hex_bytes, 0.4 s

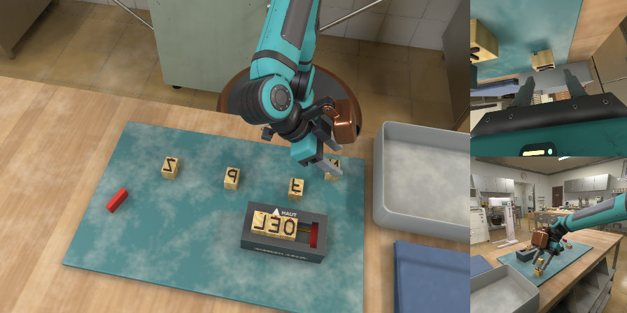R 220 679 464, 72 68 -12, 15 0 99, 58. Camera 745, 0 82 57, 100 -1 0

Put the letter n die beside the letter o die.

8AC7DE8A080080080079A
